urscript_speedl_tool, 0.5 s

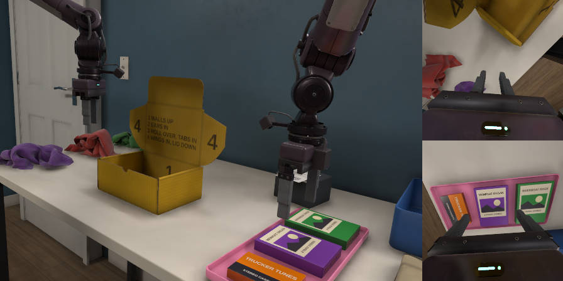R 180 226 586, 0 100 0, 63 0 77, 108. L -353 147 964, 0 100 0, -14 0 -99, 30. Base. Camera 330, 1 19 98, 100 -6 0

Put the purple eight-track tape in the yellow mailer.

speedl(in_tool([-0.012, 0.001, 0.023, 0.00, 0.00, -0.01]), a=5) # right
rq_move(4) # right
speedl(in_tool([0.000, -0.001, 0.000, 0.00, 0.00, 0.00]), a=5) # left
rq_move(185) # left
set_base([0.000, 0.000, 0.000])
